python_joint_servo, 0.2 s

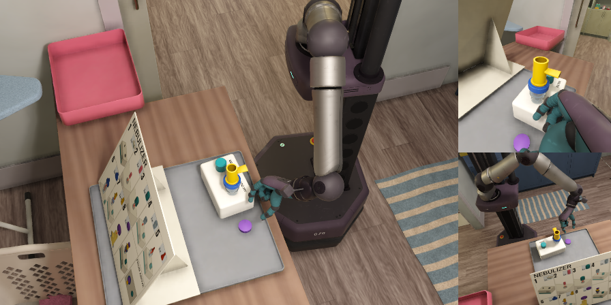R joints -74 60 7 73 128 -77 4, 330 496 119, 50 21 -84, 39 -92 1, 31, tips 15 15 124, 15 78 125, 6 44 74, -10 40 66, -21 39 60. Torso joints 733. Base. Camera 488 1184 1345, -7 -58 -81, -99 13 -1
arm.servo_j([-1.296, 1.051, 0.131, 1.270, 2.226, -1.351, 0.066])
arm.gripper.move(0.031)
arm.move_thumb(0.015, 0.015, 0.124)
arm.move_index(0.015, 0.078, 0.125)
arm.move_middle(0.006, 0.044, 0.074)
arm.move_ring(-0.010, 0.040, 0.066)
arm.move_little(-0.021, 0.039, 0.060)
torso.move(0.733)
base.move(0.000, 0.000, 0.000)

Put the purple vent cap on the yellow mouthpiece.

arm.servo_j([-1.296, 1.171, 0.124, 1.077, 2.347, -1.493, 0.127])
arm.move_thumb(0.015, 0.016, 0.124)
arm.move_ring(-0.010, 0.041, 0.066)
arm.move_little(-0.021, 0.039, 0.059)
